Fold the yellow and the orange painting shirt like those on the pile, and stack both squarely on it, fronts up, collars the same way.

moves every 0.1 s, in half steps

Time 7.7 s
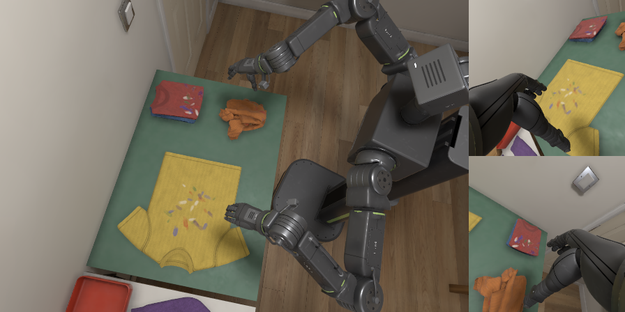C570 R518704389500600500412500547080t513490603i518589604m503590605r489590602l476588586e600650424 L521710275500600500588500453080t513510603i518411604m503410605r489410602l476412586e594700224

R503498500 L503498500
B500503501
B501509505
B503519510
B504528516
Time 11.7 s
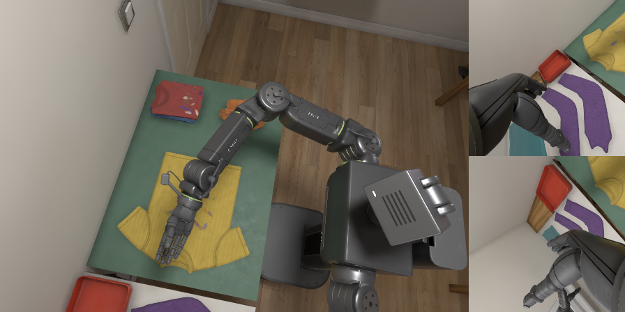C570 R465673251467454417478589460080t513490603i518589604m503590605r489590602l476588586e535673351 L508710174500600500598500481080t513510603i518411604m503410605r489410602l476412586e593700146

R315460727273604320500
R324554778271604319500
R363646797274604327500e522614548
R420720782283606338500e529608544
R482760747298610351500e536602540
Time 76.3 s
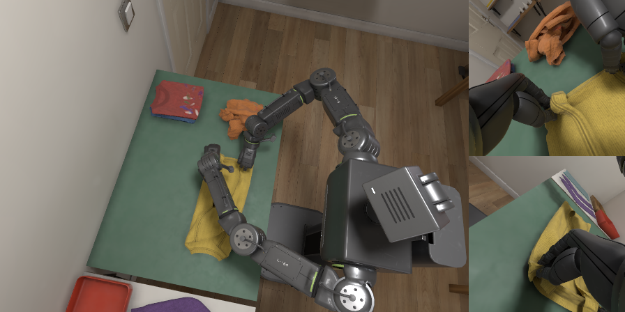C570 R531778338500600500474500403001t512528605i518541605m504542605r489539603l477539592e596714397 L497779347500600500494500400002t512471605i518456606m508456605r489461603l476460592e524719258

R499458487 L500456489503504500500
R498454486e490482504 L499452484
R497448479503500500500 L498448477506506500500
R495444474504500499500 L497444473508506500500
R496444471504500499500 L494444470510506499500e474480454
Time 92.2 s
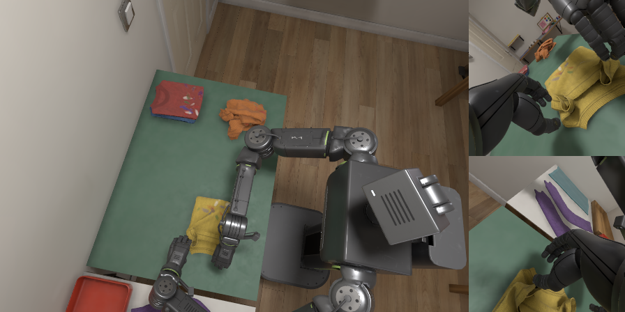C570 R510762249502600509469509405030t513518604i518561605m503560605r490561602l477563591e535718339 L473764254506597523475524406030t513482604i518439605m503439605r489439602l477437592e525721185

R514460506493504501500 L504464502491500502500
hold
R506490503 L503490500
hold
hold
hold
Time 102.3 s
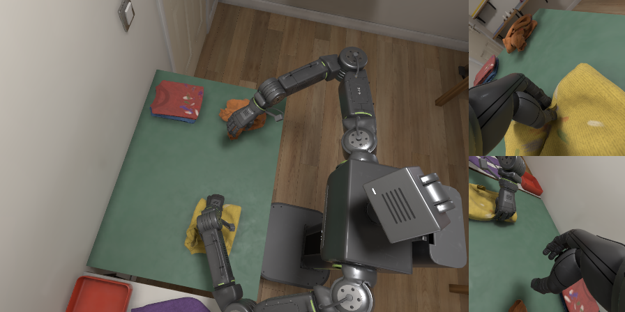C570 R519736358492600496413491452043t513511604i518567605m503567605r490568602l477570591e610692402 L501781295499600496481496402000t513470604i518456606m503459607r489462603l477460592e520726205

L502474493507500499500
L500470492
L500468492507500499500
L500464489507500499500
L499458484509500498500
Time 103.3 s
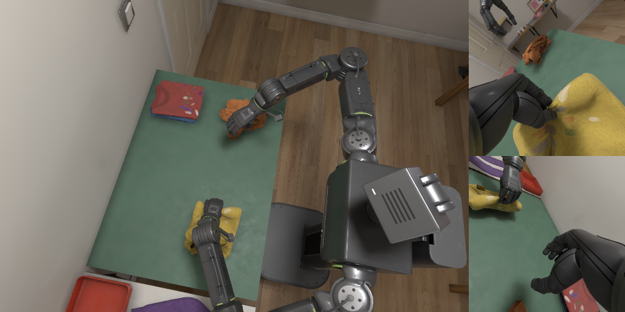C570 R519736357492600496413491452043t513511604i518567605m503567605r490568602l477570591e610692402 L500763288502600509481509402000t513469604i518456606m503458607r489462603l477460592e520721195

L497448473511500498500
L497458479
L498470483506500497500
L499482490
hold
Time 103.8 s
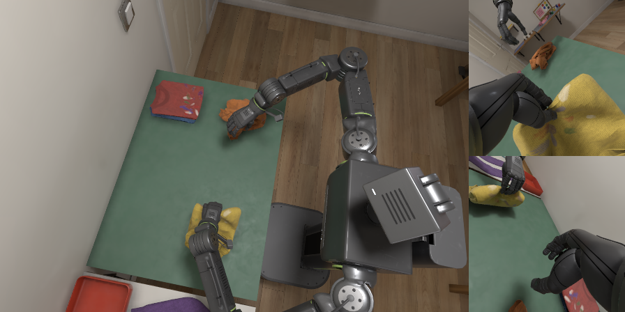C570 R519736357492600496413491452043t513511604i518567605m503567605r490568602l477570591e610692402 L499756285503599513481514403000t513469604i518456606m503458607r489462603l477460592e522718189

hold
hold
hold
hold
hold
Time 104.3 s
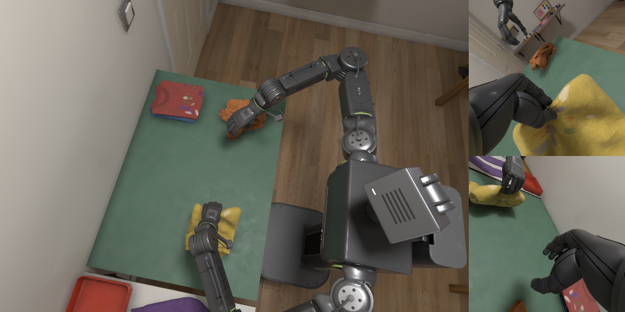C570 R519736357492600496413491452043t513511604i518567605m503567605r490568602l477570591e610692402 L499756285503599513481514403000t513469604i518456606m503458607r489462603l477460592e522718189

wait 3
L502494496501500501500
L500490492
L499480484503500500500
L497474479
L497464473504498499500
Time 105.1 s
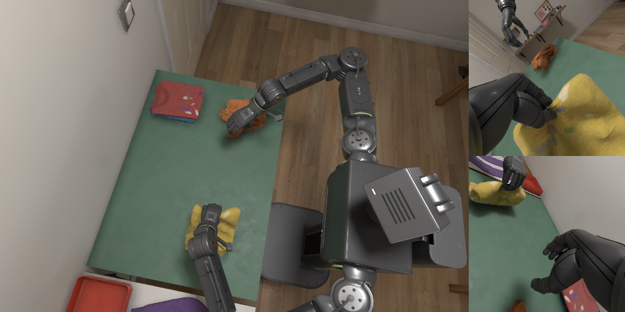C570 R519736357492600496413491452043t513511604i518567605m503567605r490568602l477570591e610692402 L499753283503599515481515403000t513469604i518456606m503458607r489462603l477460592e522717188

L497458470
L494454467504498499500
L494450467504498499500
L494448467506498500500
L494448470506498500500
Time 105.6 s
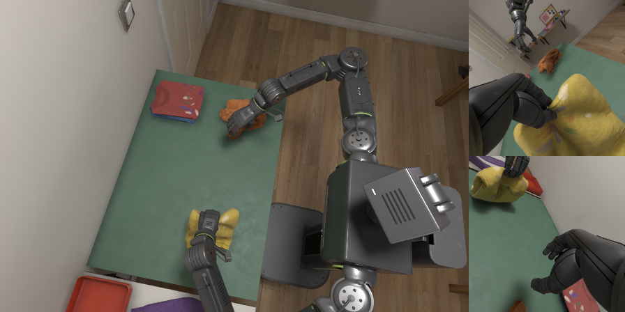C570 R519736357492600496413491452043t513511604i518567605m503567605r490568602l477570591e610692402 L497743276503598518483518403000t513469604i518456606m503458607r489462603l477460592e524714182

L493452471504498499500
L494454476504496499500
L494456478504494499500
L495458483504492499500e503478486
L494460484504488499500
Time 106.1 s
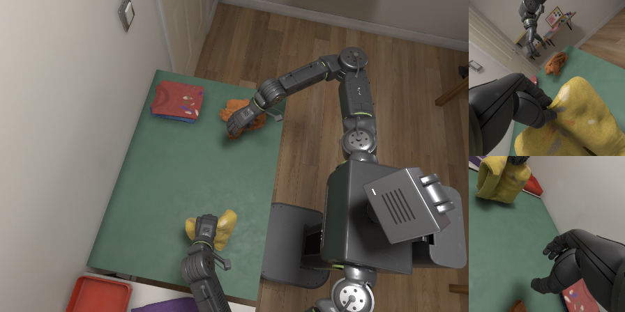C570 R519736357492600496413491452043t513511604i518567605m503567605r490568602l477570591e610692402 L496733272503598521487522403000t513469604i518456606m503458607r489462603l477460592e525710178

L492460486503486500500
L491460487503482500500
L489458488503478500500
L488460490503474500500
L486462491503472500500
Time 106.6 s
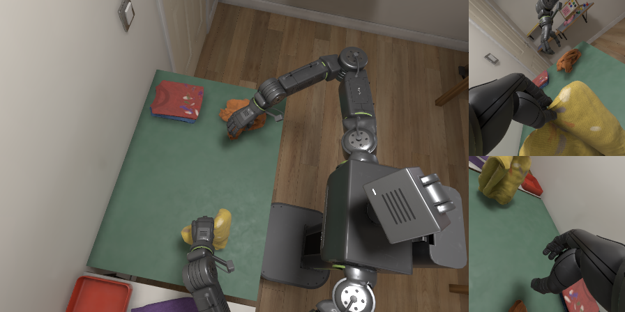C570 R519736357492600496413491452043t513511604i518567605m503567605r490568602l477570591e610692402 L493725270500597523502523403000t513469604i518456606m503458607r489462603l477460592e527705175

L488464492503472500500
L487466495504472502500
L486472497504472502500
L487476498504472502500
L486480499503474500500
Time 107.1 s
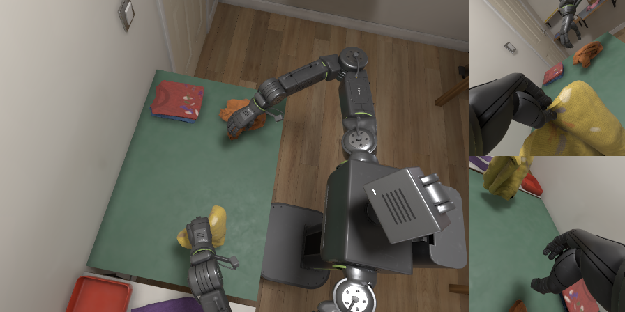C570 R519736357492600496413491452043t513511604i518567605m503567605r490568602l477570591e610692402 L489719269494597525522526406000t512469604i518456606m503458607r489462603l477460592e528702172

L487482501503474500500
L486484502503472500500
L487484504503470503500
L484484504503468503500
L483484505503468503500
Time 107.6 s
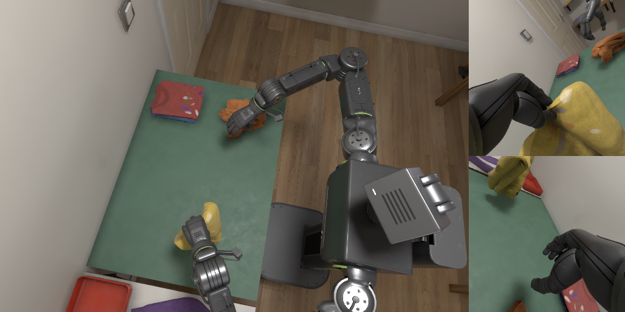C570 R519736357492600496413491452043t513511604i518567605m503567605r490568602l477570591e610692402 L486716270488596525541528413000t512469604i518456606m503458607r489462603l477460592e528701172

L481486506504466502500
L481486506504466502500e488490514
L481486506503464503500
L480486505501464501500
L480486508503464503500
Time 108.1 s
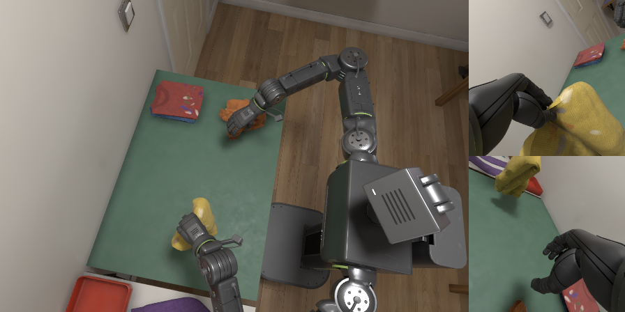C570 R519736357492600496413491452043t513511604i518567605m503567605r490568602l477570591e610692402 L481713271481596523561529427000t512469604i518456606m503458607r489462603l477460592e525699174

L480488508503464503500
L480488508503464503500
L480490508501464501500
L480490508501464501500
L480490508500464503500e477484532
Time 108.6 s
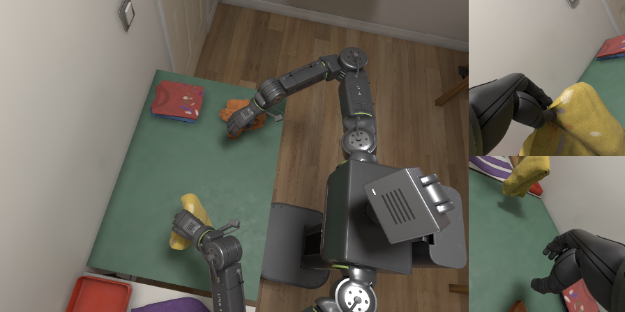C570 R519736357492600496413491452043t513511604i518567605m503567605r490568602l477570591e610692402 L476711273475595518578531446000t512469604i518456606m503458607r489462603l477460592e521699180

L481490506501466504500e479472533
L481490506501468504500e480464529
L484490506500470503500e482462525
L483492505501472501500e483460529
L484492506501474501500e483466529
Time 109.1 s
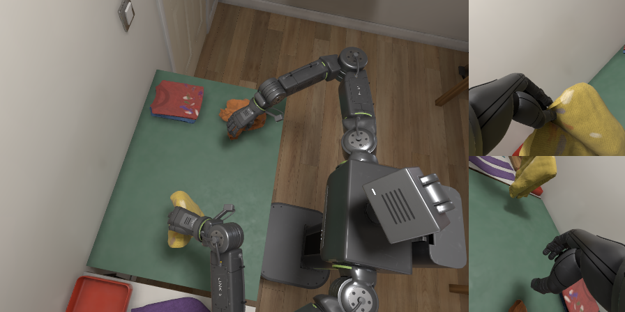C570 R519736357492600496413491452043t513511604i518567605m503567605r490568602l477570591e610692402 L471709275470594513588533465000t512469604i518456606m503458607r489462603l477460592e517692186

L486494505501476501500e486472529
L488494505500478503500e487470528
L489494502500480503500e490462525
L491494502500484503500e493462520
L493494501500486500500e495464518
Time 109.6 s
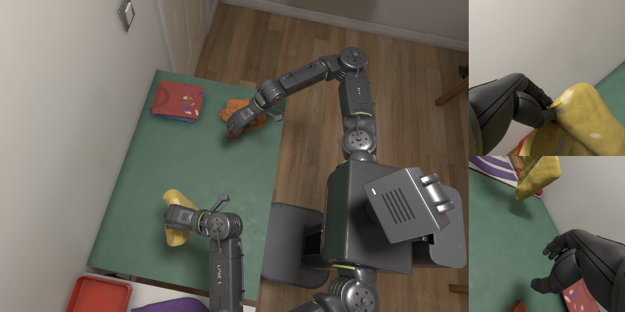C570 R519736357492600496413491452043t513511604i518567605m503567605r490568602l477570591e610692402 L468709276467594508591534478000t512469604i518456606m503458607r489462603l477460592e515685191

L497496500500490500500
L499498499500494500500e498478513
L499498499500496500500
hold
hold
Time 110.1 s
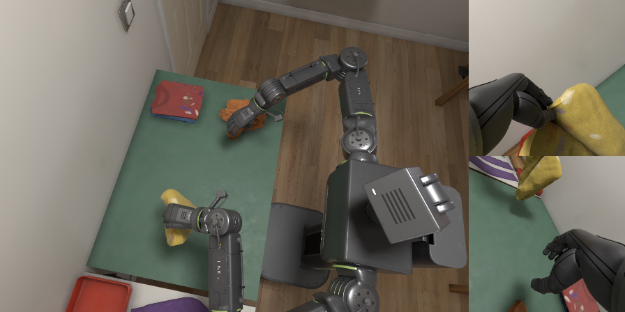C570 R519736357492600496413491452043t513511604i518567605m503567605r490568602l477570591e610692402 L468708276467594507592534482000t512469604i518456606m503458607r489462603l477460592e515681193

hold
hold
hold
hold
hold
hold
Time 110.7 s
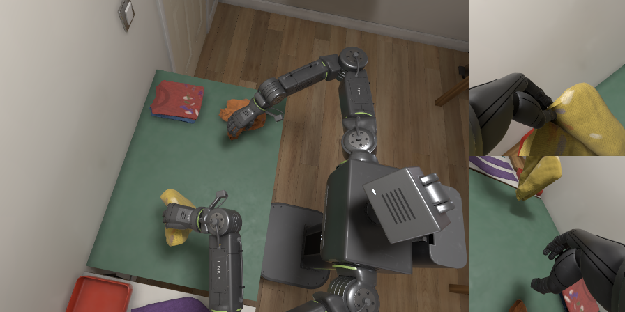C570 R519736357492600496413491452043t513511604i518567605m503567605r490568602l477570591e610692402 L468708276467594507592534482000t512469604i518456606m503458607r489462603l477460592e515681193

hold
hold
hold
L503498497
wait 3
B500495500
B501486500
B501474500
B501464500
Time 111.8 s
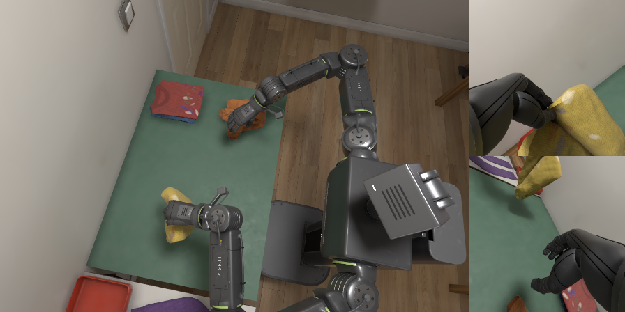C570 R520735362493600496413492451043t513511604i518567605m503567605r490568602l477570591e611692407 L468708280467594507592534482000t512469604i518456606m503458607r489462603l477460592e515681198

B502454500
B502447499
B502442499
B502440500
B503440500
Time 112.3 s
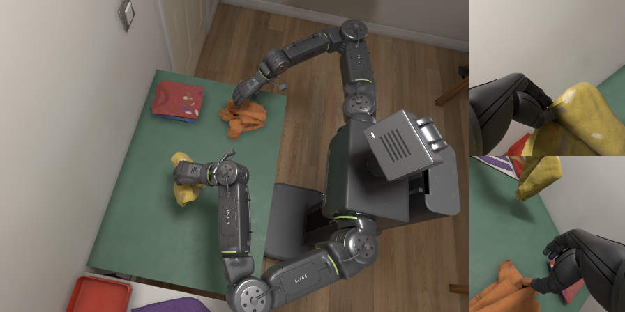C570 R525736391492600496413491452043t513511604i518567605m503567605r490568602l477570591e616692436 L473708310467594507592534482000t512469604i518456606m503458607r489462603l477460592e520681227

B502443500
B502448499
B502455500
B502463500
B501474500
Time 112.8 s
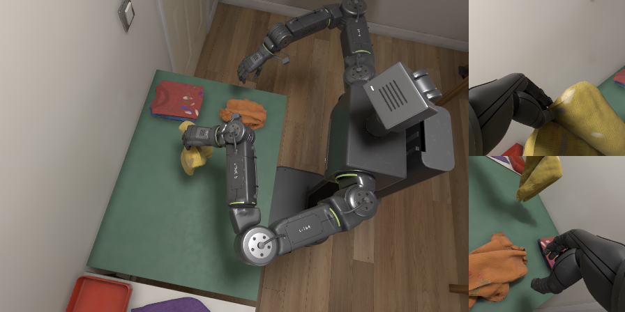C570 R529736418492600495413491452043t513511604i518567605m503567605r490568602l477570591e620692462 L477708337467594506592534482000t512469604i518456606m503458607r489462603l477460592e524681253

B500486499
hold
hold
hold
hold
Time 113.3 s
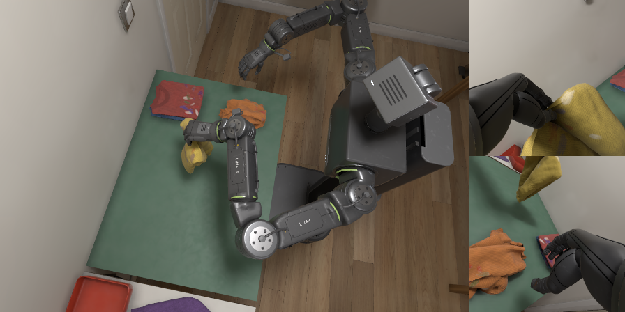C570 R530735420492600496413491452043t513511604i518567605m503567605r490568602l477570591e620692465 L478708339467594507592534482000t512469604i518456606m503458607r489462603l477460592e524681256

hold
hold
hold
hold
hold
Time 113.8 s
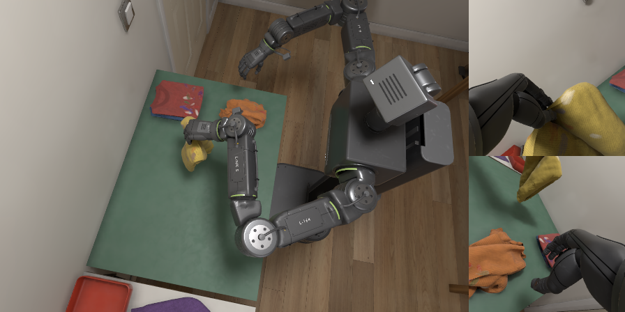C570 R530736421492600496413491452043t513511604i518567605m503567605r490568602l477570591e621692465 L478708340467594507592534482000t512469604i518456606m503458607r489462603l477460592e524681257

L499500499
L493500501e500490503
L484500504500500503500e500486503
L476502503501500504500e500482508
L467502506501500504500e498482513
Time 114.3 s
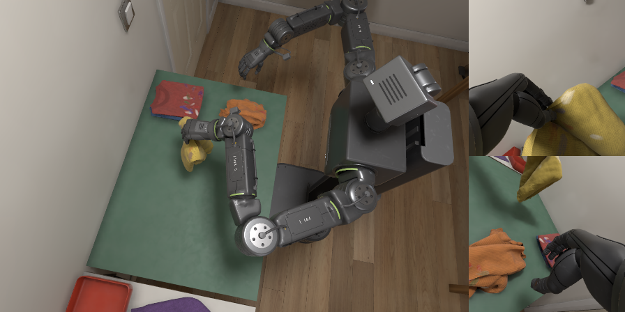C570 R530736421492600496413491452043t513511604i518567605m503567605r490568602l477570591e621692465 L475709341466594507592535481000t512469604i518456606m503458607r489462603l477460592e524679258

L459504505503500506500e498480515
L453504508501500507500e495488518
L449506506501500507500e493498520
L446506509502500509500
L443508509502498509500
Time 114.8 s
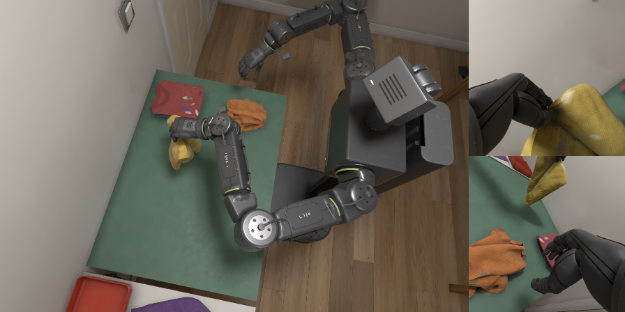C570 R530736421492600496413491452043t513511604i518567605m503567605r490568602l477569591e621692465 L465710343462592507590539482000t512469604i518456606m503458607r489462603l477460592e523677261

L442508510502498509500
L442508510502500509500
L443508509502500509500
L447508508502500509500
L452510506502500509500
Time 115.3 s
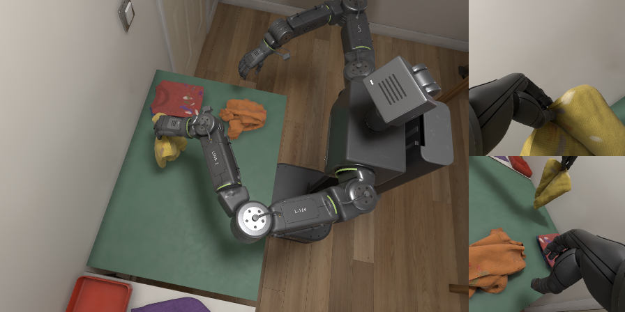C570 R530736421492600496413491452043t513511604i518567605m503567605r490568602l477570591e621692465 L452712345457590508588544483000t512469604i518456606m503458607r489462603l477460592e521680267

L457508507502500509500
L462510505501500507500
L464512506501500507500
L464514506501500507500
L466516504501500507500
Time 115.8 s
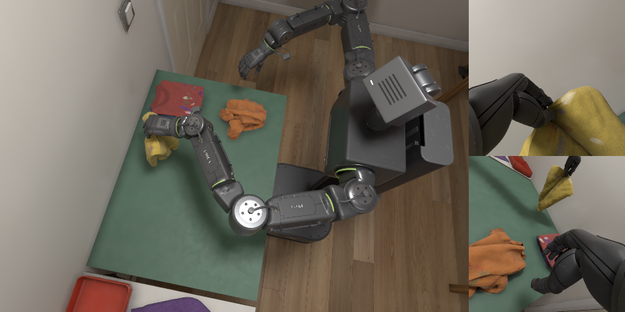C570 R530736421492600496413491452043t513511604i518567605m503567605r490568602l477570591e621692465 L443715347453588509586548483000t512469604i518456606m503458607r489462603l477460592e520684271

L466516504501500507500
L469516504503500506500
L473516503503500506500
L476514503503500506500
L482510501
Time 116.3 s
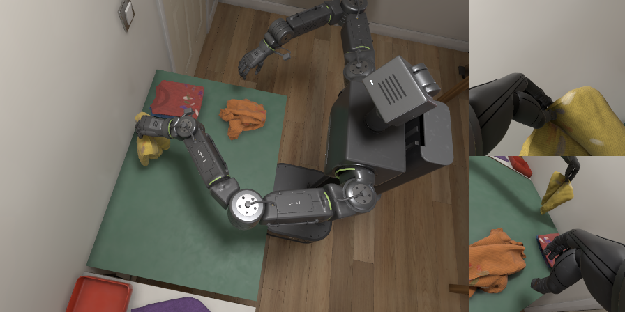C570 R530736421492600496413491452043t513511604i518567605m503567605r490568602l477570591e621692465 L436718348449585510584552484000t512469604i518456606m503458607r489462603l477460592e519688276

L489508500
L496504498
hold
hold
hold
hold
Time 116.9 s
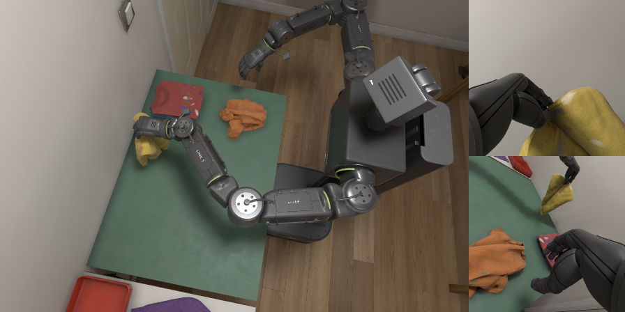C570 R530736421492600496413491452043t513511604i518567605m503567605r490568602l477570591e621692465 L434720349448585510583553484000t512469604i518456606m503458607r489462603l477460592e519689277

hold
hold
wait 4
R500498497 L504500499
R497498494 L507504496
R495498491 L514510495500500503500
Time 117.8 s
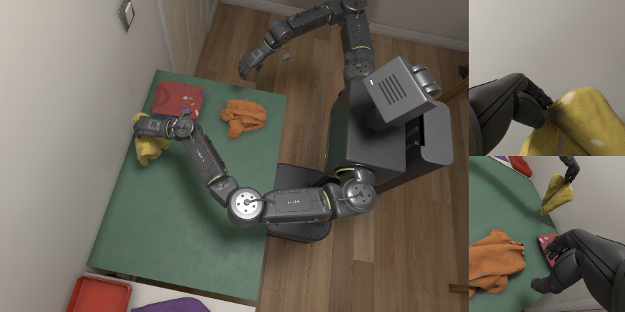C570 R529736421492600496413491452043t513511604i518567605m503567605r490568602l477570591e620692465 L434720349448585510583553484000t512469604i518456606m503458607r489462603l477460592e519689277

R492498488 L519516494
R491498487500502500500 L524522494
R488498484 L529524493501500501500
R488498484 L530526491i497524488e502510485
R488500484501502501500 L530528491
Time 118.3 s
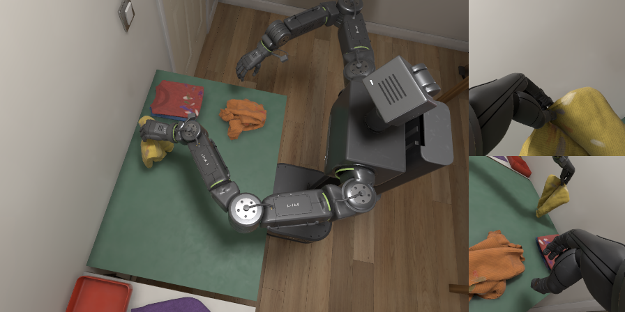C570 R527736419493600496412491453043t513511604i518567605m503567605r490568602l477570591e617693465 L439725348447584511583554484000t512469604i518456606m503458607r489462603l477460592e519692273

R488500481 L533530492501500501500
R490500480 L533532492t506464480
R490500477500502500500 L536532492
R490500474500504500500 L539534492500500503500
R491502473 L542538489
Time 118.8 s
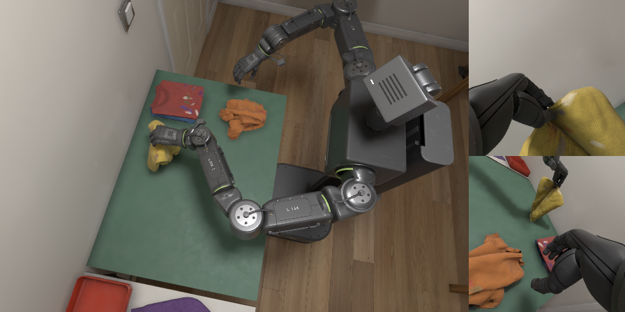C570 R524736415492600496412491454043t513511604i518567605m503567605r490568602l477570591e612695465 L445732346446583511582555484000t512469604i518456606m503458607r489462603l477460592e520695269

R490502471500504500500 L544540489
R490504468501504499500 L547544489e506522483
R489504467500504500500 L549544488501500501500e506520483
R489504464500504500500 L550546489
R489504464500504500500 L551548488
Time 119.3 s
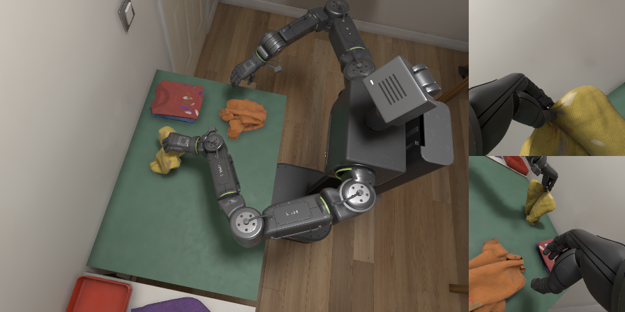C570 R522737409493600496410492457043t513511604i518567605m503567605r490568602l477570591e606698464 L455741345445583511581556484000t512469604i518456606m503458607r489462603l477460592e522700265

R489506464500504500500 L551548488
R489506464501504499500 L551548488
R487506463501504499500 L551548488500500503500
R489506461500504500500 L551548488e509528492
R489508461500506500500 L550548489
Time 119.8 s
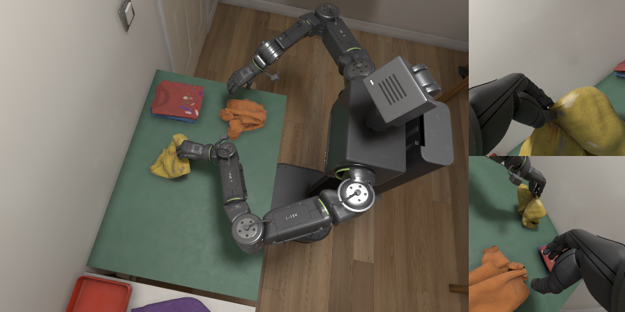C570 R519739401493600497409493459043t513511604i518567605m503567605r490568602l477570591e598702462 L466751342444582511581557484000t512469604i518456606m503458607r489462603l477460592e524707262

R490508463 L550544492
R489508464500506500500 L549544491
R490508466 L547542489
R490510466501504499500 L547542489
R489512464501504499500 L547542489e510524496
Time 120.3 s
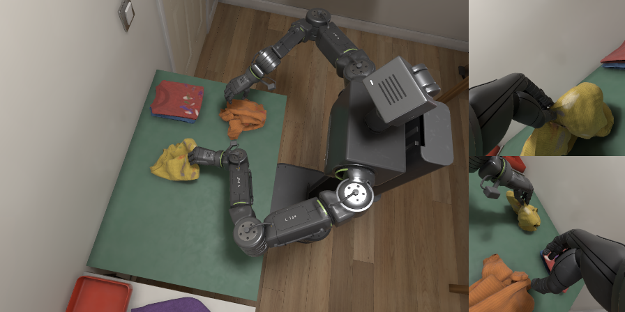C570 R516741394494600497408493463043t513511604i518567605m503567605r490568602l477570591e591705460 L476761340444582511580557484000t512469604i518456606m503458607r489462603l477460592e526713260

R487514463501506499500 L549542491e510524499
R489516461501506499500 L550544489
R488518460501506499500 L550544489
R488520460501506499500 L551546488e526550490
R489522461501506499500 L550542489e532556487
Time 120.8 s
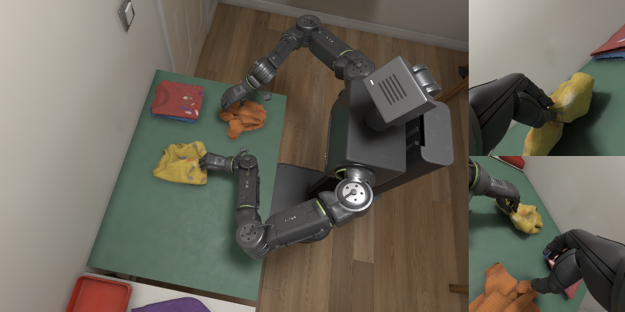C570 R513744386495600499406495466043t513511604i518567605m503567605r490568602l477570591e582710455 L486770338444582511580557484000t512469604i518456606m503458607r489462603l477460592e529719259

R490522463501506499500 L547540489e537560487
R492522464500506497500 L541536492e536554489
R492520467 L536532494e534548490
R493518471500504500500 L527524494e529538493
R495516477 L519518497e524528494
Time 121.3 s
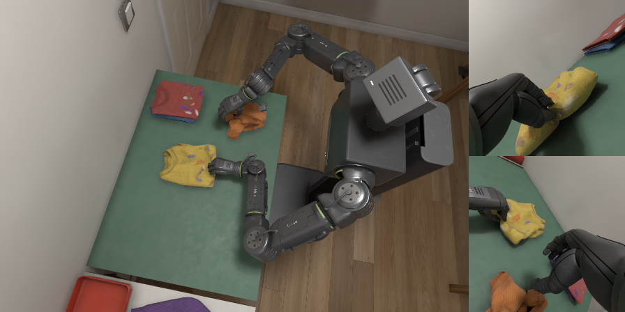C570 R511749379497600499405497470043t513511604i518567605m503567605r490568602l477570591e576714450 L494778337444582511580557484000t512469604i518456606m503458607r489462603l477460592e537730256

R498514480500502500500 L509512498e519522497
R498514483 L497506500e513516499
R501512486 L490504501e510514502
R500510489 L484502504e508512503
R502508490 L486502502e508512503
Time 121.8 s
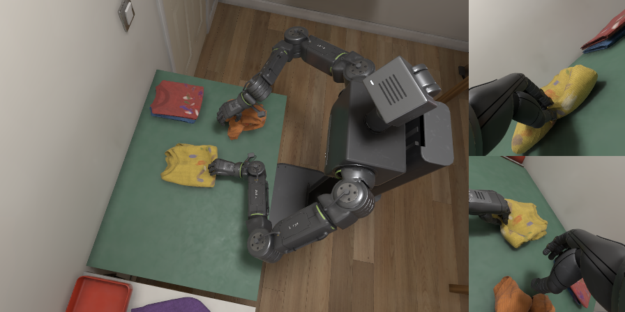C570 R510752375497600499404497471043t513511604i518567605m503567605r490568602l477570591e573716447 L493780337444582511581557484000t512469604i518456606m503458607r489462603l477460592e540734256

R499506493 L489500502e507510502
L493500501
L497500500
hold
hold
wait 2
